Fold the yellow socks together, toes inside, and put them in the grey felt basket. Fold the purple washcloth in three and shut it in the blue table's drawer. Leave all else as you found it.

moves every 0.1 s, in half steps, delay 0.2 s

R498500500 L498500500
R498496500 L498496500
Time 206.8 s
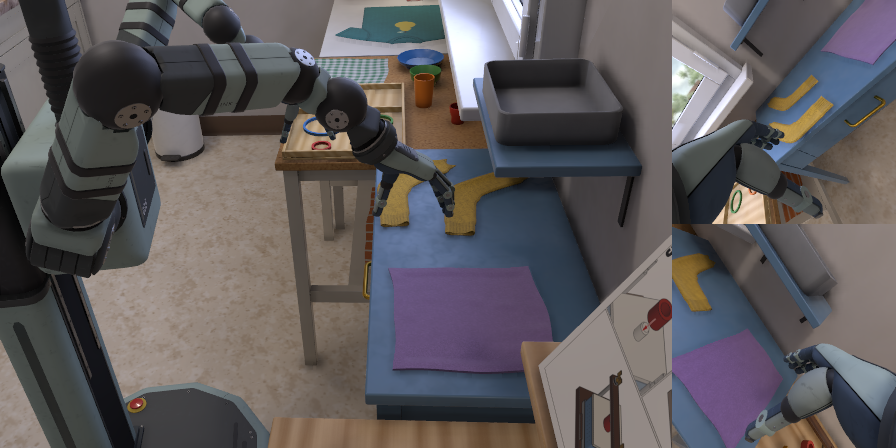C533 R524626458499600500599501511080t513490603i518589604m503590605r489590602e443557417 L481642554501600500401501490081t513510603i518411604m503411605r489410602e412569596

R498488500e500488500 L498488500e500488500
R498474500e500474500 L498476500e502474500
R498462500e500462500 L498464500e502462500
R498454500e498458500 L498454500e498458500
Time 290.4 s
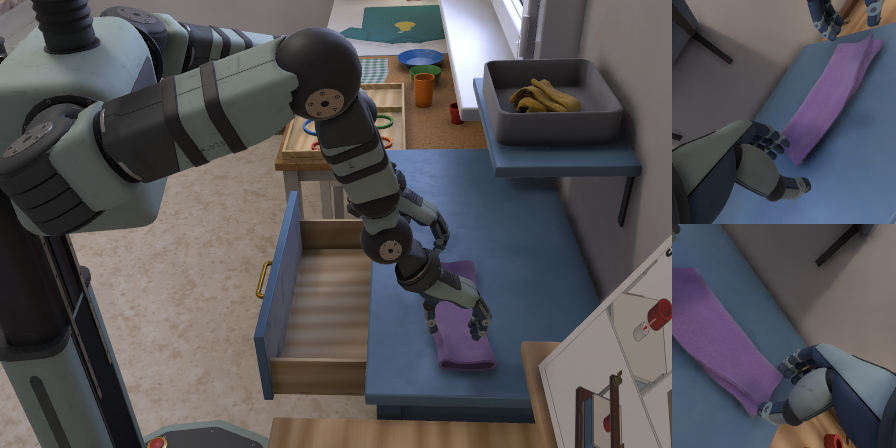C533 R538667438500600500600500501045t512510604i518568605m504569605r489569602e496556412 L535668488500600499402500519046t513490605i518431605m504431606r490431602e475602550

R513514499 L527514492
R506508499 L511508496
hold
hold
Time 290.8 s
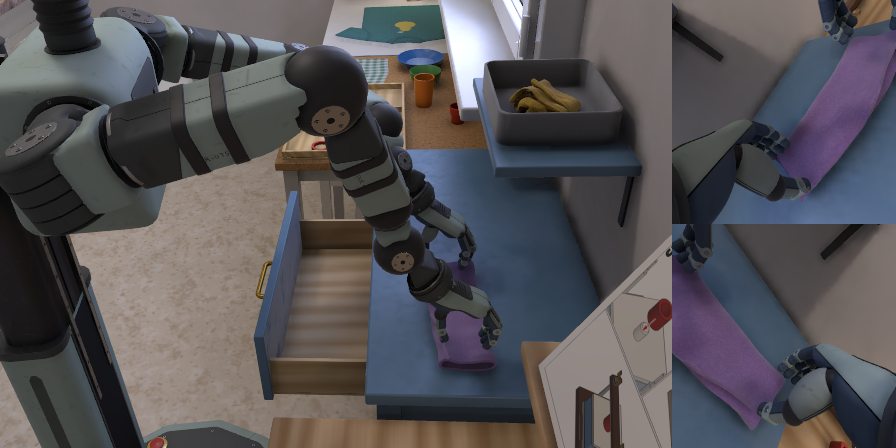C533 R541671437500600500600500501045t512510604i518568605m504569605r489569602e497560413 L543671485500600499402500519046t513490605i518431605m504431606r490431602e478603544

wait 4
R500498502
hold
R498500500
hold
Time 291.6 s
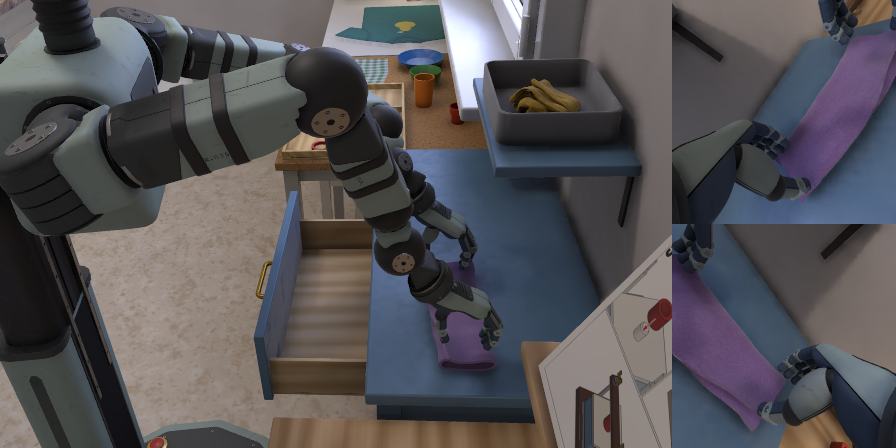C533 R542671438500600500600500501045t512510604i518568605m504569605r489569602e496560413 L543671485500600499402500519046t513490605i518431605m504431606r490431602e478603544

R498502500 L500502498
R502514499 L507510497
R505526495500502500500 L514518495502502500500
R503530495500504500500 L514522495
R500526498 L509520496500504498500
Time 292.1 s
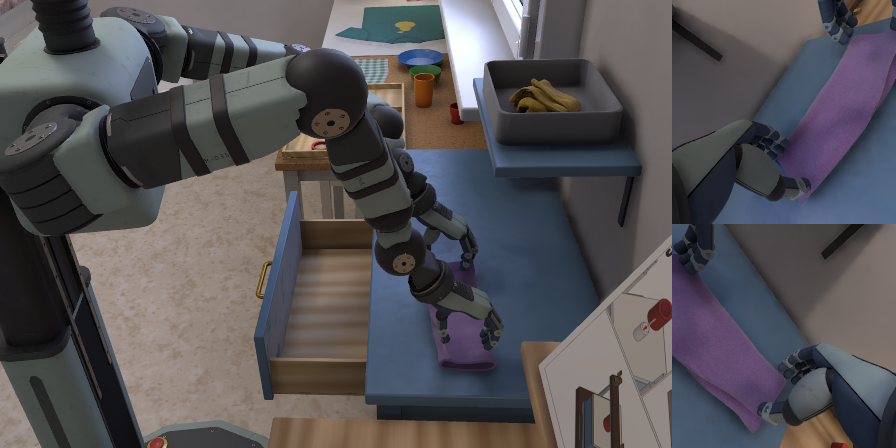C533 R542672437500600500600500501045t512510604i518568605m504569605r489569602e497561413 L543672485500600500402500519046t513490605i518431605m504431606r490431602e478603543

R498518500500502500500 L502514499
R498510500 L498508500
R498510500 L498508500
L498508500
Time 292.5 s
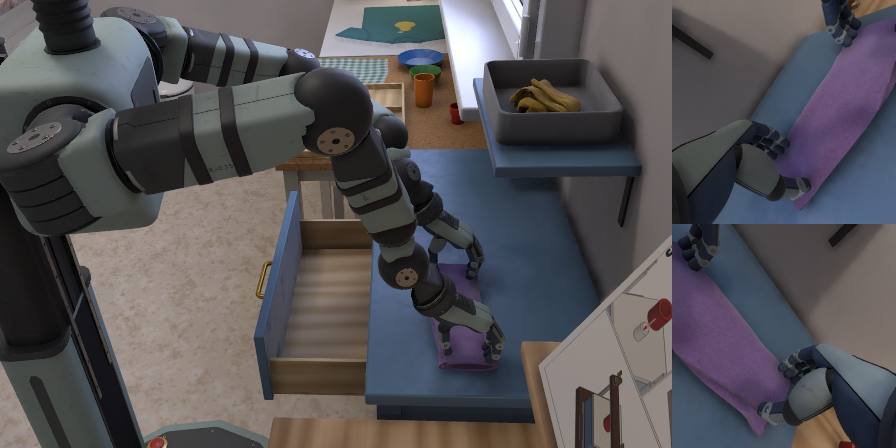C533 R543677437500600500600500499045t512510604i518568605m504569605r489569602e498566414 L546676485500600500402500521045t513490605i518432605m504432605r490431602e478605540

L498508500m499499500
Rt500502500i500498500m500498500r500498500 Lt500497500i500502501m500502500r500502500
R498506500t500505500i500495500m500495500r500495500 Lt500494500i500505500m500505500r500505500
L498508501
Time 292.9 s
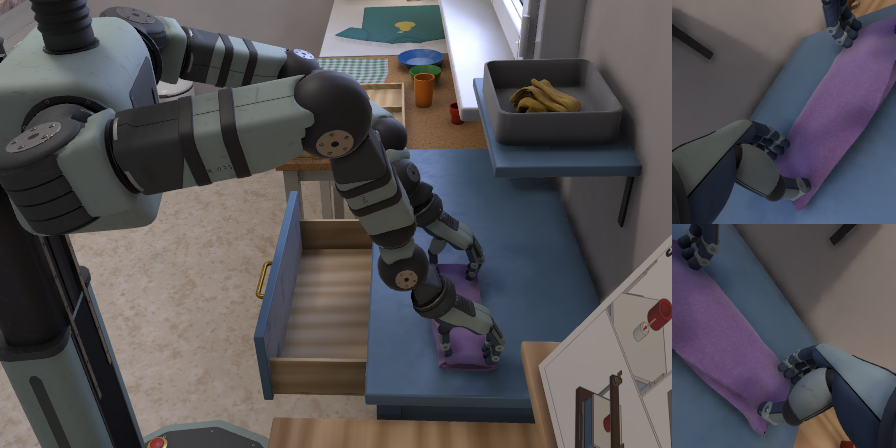C533 R543678437500600500600500499045t512511604i518568605m504568605r489569602e498567414 L546676485501600500402501521045t513490605i518432605m503432605r490431602e478605540

Rt500505500i500495500m500495500r500495500 Lt500495500i500505500m500505500r500505500
R498506500i500495500m500495500r500495500 Lt500495500i500505500m500505500r500504500
Rt500504500m500495500r500495500 Li500505500m500505500r500504500
Rt500504500i500496500m500495500r500495500 L496510501t500495500i500505500m500505500r500504500
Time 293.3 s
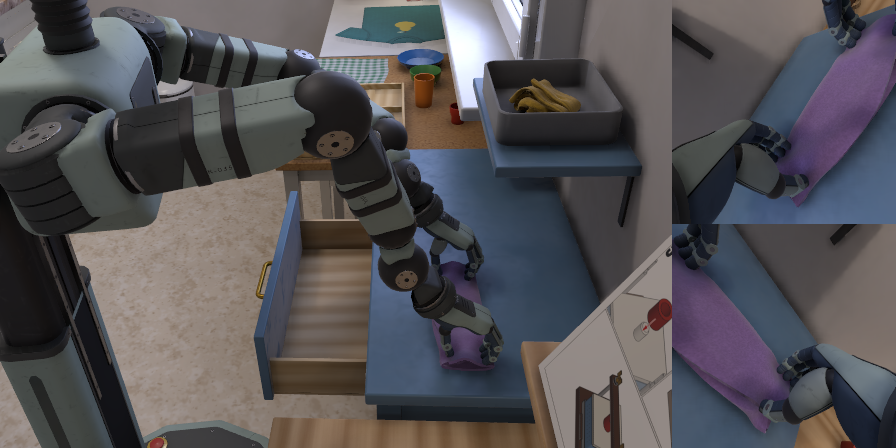C533 R543678437500600500600500499036t512514604i518563605m504563605r489562602e498567414 L546676484501600500402501521035t513485605i518437605m503437605r490437602e478605540

Rt500505500i500495500m500495500r500495500 Lt500495500i500505500m500504500r500504500
Rm500495500r500495500 Lt500494500i500505500m500504500r500504500
R496508499t500505500i500495500m500495500r500495500 Lt500494500i500506500m500504501r500504500
Rt500505500i500495500m500495500r500495500 Lt500494500i500506500m500504501r500504500
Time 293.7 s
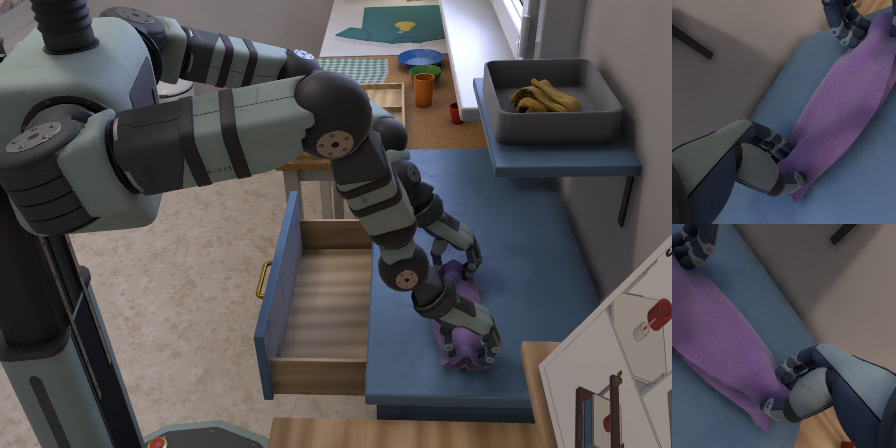C533 R543678437500600500600500499029t512516605i518558605m504558605r489556602e498567414 L546676484501600500402501521026t513481605i518442606m503442605r490442602e478605540

Rt501506500i500495500m500495500r500494500 Lt500494499i500506499m500505500r500504500
R497506497t501506500i500495500m500495500r500494500 Lt500493499i500507499m500506499r500504500
Rt501507500i500494500m500495500r500494500 Lt500492499i500507499m500506499r500504500
Rt500507500i500494500m500495500r500494500 Lt500498500r500504500
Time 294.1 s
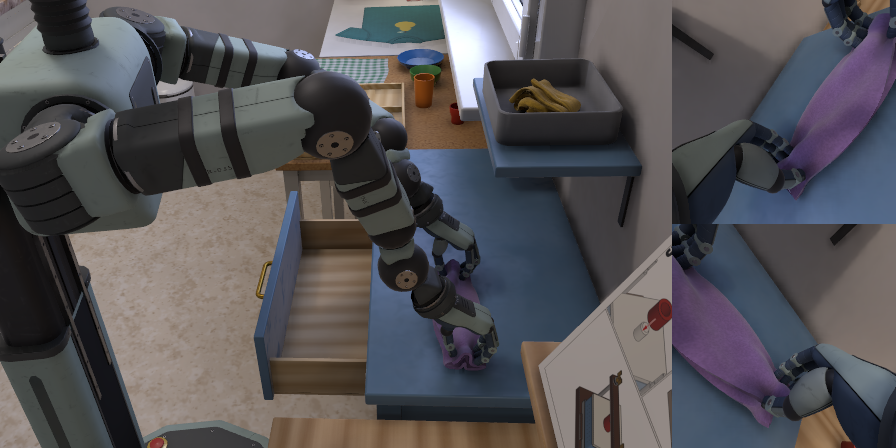C533 R543678437500600500600500499021t512519605i518554606m504553605r489550602e498567414 L546676484501600500402501521019t513478605i518446605m503446605r490446602e479605540

Rt500503500i500493500m500495500r500494500 L493510503501500502500t500498499i500506500m500503500r500504500
Rt500503499i500492499m500494499r500494499 Li500506500m500499500r500505500
Ri500491499m500494499r500494499 L495510503i500507499m500499500r500505500
R496508499i500491498m500494499 Lt500491498i500505498m500502499r500505500
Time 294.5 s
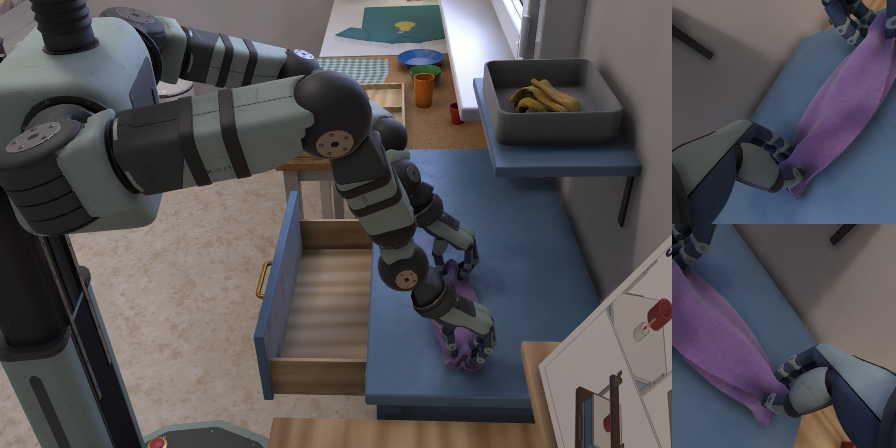C533 R543678437500600500600500499018t512520606i518550607m504550606r489544603e498567414 L546676484501600500402501521017t513478605i518449606m503448605r490450602e479605540

Ri499496498m500494499 Lt501485497i499507497m500504499
Rm500494499 Lt501481495i499509496m500505499
Ri499499499m500496499 Lm500504499
Rt501511498i500494498m500498498 Lt501483495
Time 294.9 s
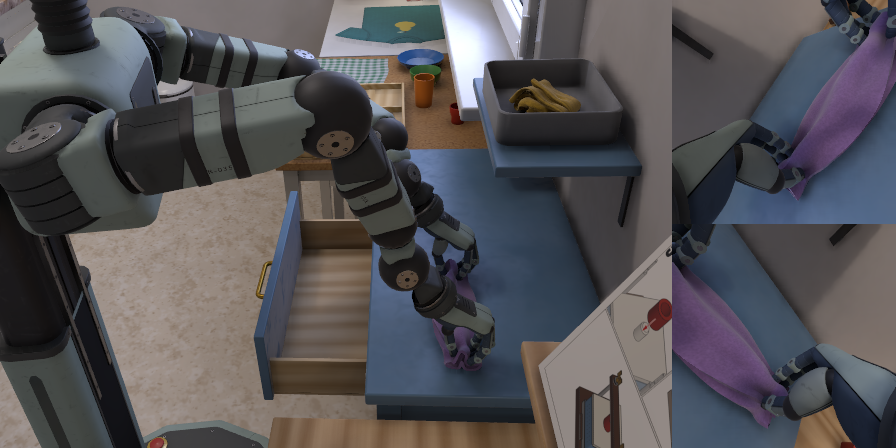C533 R543678437500600500600500499015t512518605i518546606m504545606r489539602e498567414 L546676484501600500402501521013t513476605i518451606m503449605r490454603e479605540

Rt501516497i499491498m500496498
Rt502520495i499489496m500495497
Ri499489496
Rt502519495i499489496m500494497 Lr500503499
hold
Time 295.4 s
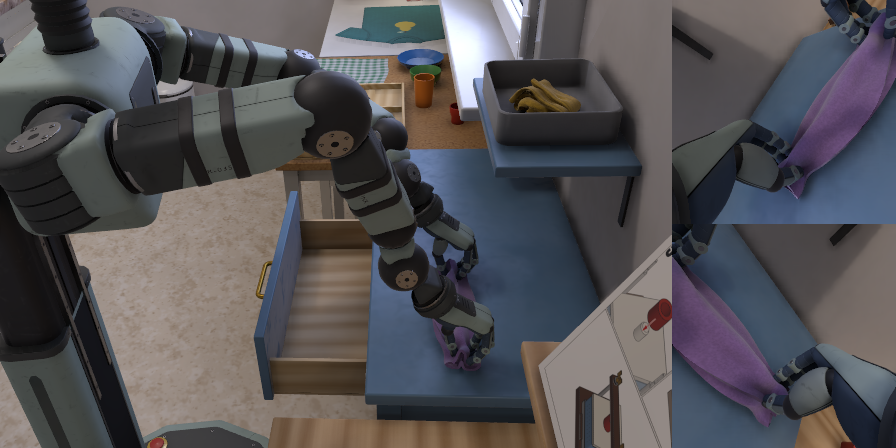C533 R543678437500600500600500499012t512520605i517544606m503546606r489539602e498567414 L546676484501600500402501521012t513474605i518451606m503450605r490454603e479605540

hold
R497496497t502519495m501494498 L493498504
R494482499i500490496 L492484506
R492468500m501494498 L492470506i499510497m500504499
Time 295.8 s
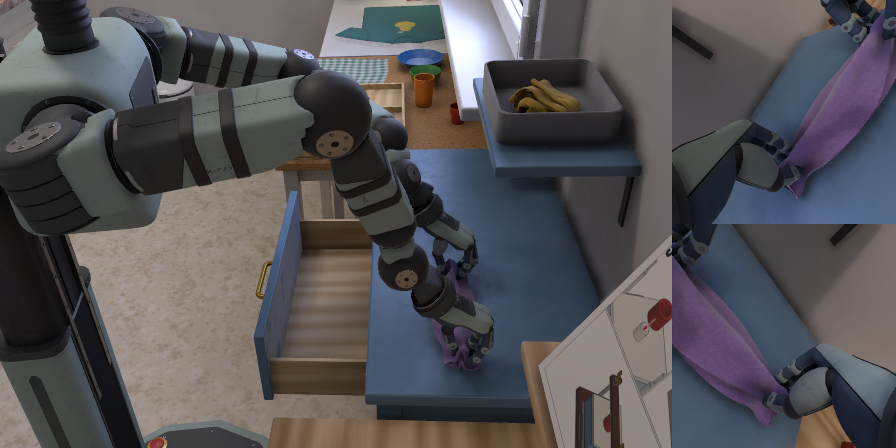C533 R543678437500600500600500499010t512521605i516543606m503545605r489539602e498566414 L546676484501600500402501521011t513474605i518451606m503450605r489454603e479604540

R490458500t502519495i500489496m501494498 L490458506
R492460500 L490460506
R494470501 L493470504t501484495
R498484500t501520494i499489495m500493497 L495486503m501504498
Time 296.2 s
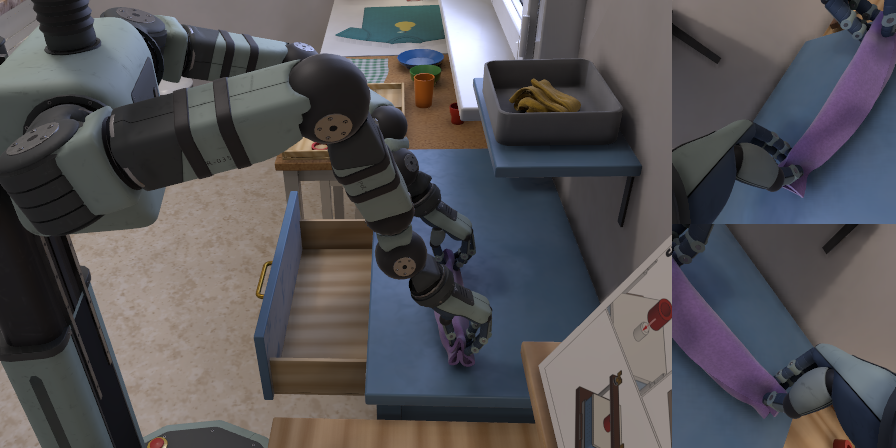C533 R541670437500600500600500499009t513522605i517543606m504544606r489539602e496559413 L544669486500600500402500521010t513474605i517451606m503450605r489455603e479600544

R499496498 L500496502
hold
Li500510496
hold
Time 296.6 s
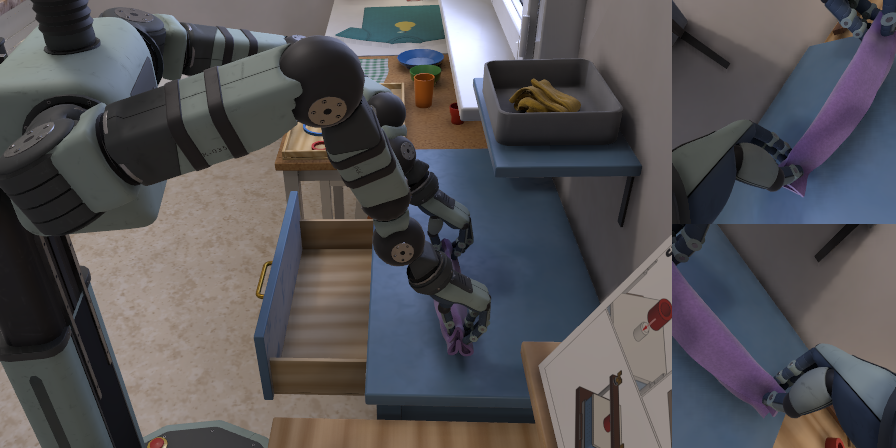C533 R541667438500600500600500499008t513522605i516543605m504543606r489539602e496557413 L544666486500600500402500521010t513474605i517451606m503451605r489455603e479599544

R490500506 L490500508
R477500517 L477500519500500502500
R459500533501500502500 L457500533501500504500e477506538
R442502546501500504500 L441500548501500504500
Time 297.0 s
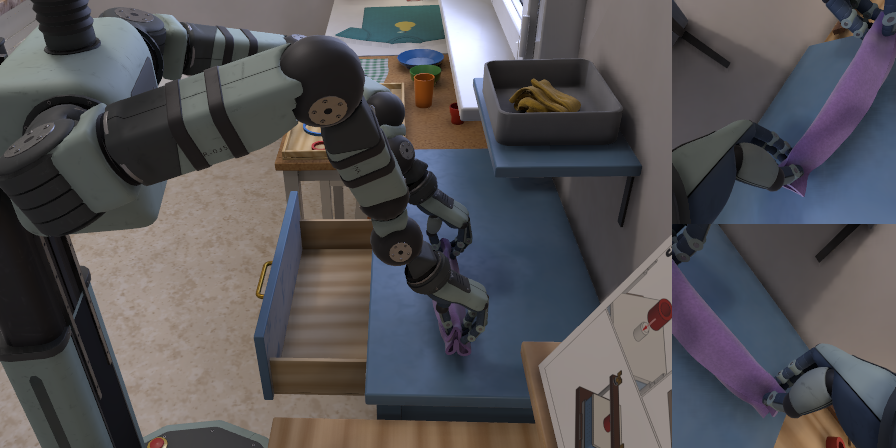C533 R539667439500600500600500499008t513522605i516543605m503543606r489539602e495557414 L542666488499600500402499521010t513474605i518451606m504451605r489455603e478599546

R432502554499500504500 L431500556501500504500m500504499
R429502557499500504500 L429500557501500504500
R429502555501502506500 L429502557501500506500
R429502555501502506500 L429502555501500506500
